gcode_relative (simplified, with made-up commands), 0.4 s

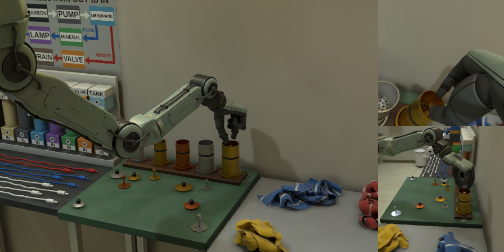R 865 -37 160, 10 0 -100, 99 -9 10, 8, tips 20 38 148, 21 77 150, 8 53 78, -13 51 69. Base. Camera -595 -1107 895, 71 61 -36, 64 -77 -4

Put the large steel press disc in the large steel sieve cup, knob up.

G91 G1 X-56.0 Y-20.2 Z1.0 A-0.3 B0.6 C-0.9 S17.0
M100 (thumb) -0.3 -1.5 0.0
M100 (index) 0.0 1.2 0.0
M100 (middle) -0.5 0.1 8.0
M100 (ring) 0.1 -1.8 7.0
